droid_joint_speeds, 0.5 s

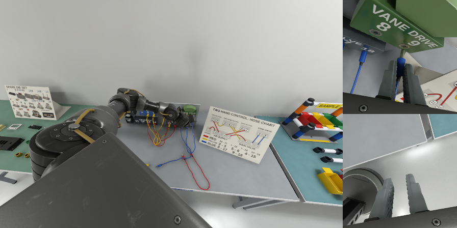R joints 92 60 -87 110 -80 -3 111, 519 -381 344, 22 12 -97, 48 -88 0, 20. L joints 60 45 -91 98 -20 -52 151, 634 284 173, 73 2 -68, 49 -72 50, 11. Torso joints 914. Base. Head 39 46. Camera 113 51 809, 54 44 -72, 63 -78 0

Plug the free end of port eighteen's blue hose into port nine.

[0.00, -0.01, 0.00, -0.01, 0.00, 0.00, 0.00, 0.82, 0.01, -0.01, 0.01, -0.09, 0.01, 0.08, -0.03, 1.00, 0.000, 0.000, 0.000, 0.000, 0.00, 0.00]
